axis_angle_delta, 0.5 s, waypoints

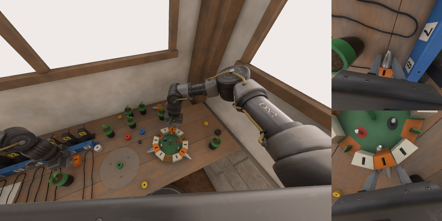R 525 -69 880, 0 0 -100, 20 98 0, 50. L 328 520 855, 0 0 -100, 93 37 0, 29. Base. Head -3 50. Camera 128 -3 1520, 64 -3 -77, -5 -100 0

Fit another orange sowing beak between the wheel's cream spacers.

right position: 1.3 -3.8 8.9
left position: 0.9 -6.3 7.5; rotation: 0.04 0.02 1.00 11.7; gripper: 2.7
base: 0.0 0.0 0.0
head: 0.1 0.0
